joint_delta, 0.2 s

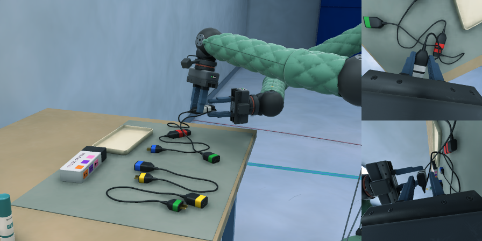R joints 61 -8 -91 88 -27 -61 -2, 703 488 102, 83 56 -2, -2 -1 -100, 34. L joints 61 69 -60 106 -112 96 82, 740 530 110, 11 19 -98, 76 -65 -4, 29. Torso joints 681. Camera 370 1745 458, 31 -90 -29, -94 -34 2

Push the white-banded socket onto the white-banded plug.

R499513492535500477496500 L499500499500499499500471
